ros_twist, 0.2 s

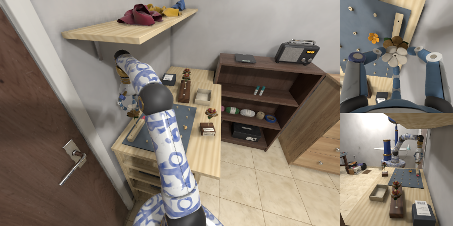R 598 -112 1050, 1 3 -100, 95 30 2, 55, tips 0 -35 146, 31 18 146, -31 18 146. Base. Camera 6 98 1504, 60 -48 -65, -62 -78 0

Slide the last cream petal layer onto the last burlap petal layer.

twist: {linear: {x: -0.005, y: 0.003, z: -0.020}, angular: {x: 0.00, y: 0.00, z: 0.00}}
gripper: {position: 0.052}
thumb: {thumb_x: 0.000, thumb_y: 0.000, thumb_z: 0.000}
index: {index_x: 0.000, index_y: 0.000, index_z: 0.000}
middle: {middle_x: 0.000, middle_y: 0.000, middle_z: 0.000}
cmd_vel: {linear: {x: 0.000, y: 0.000}, angular: {z: 0.00}}
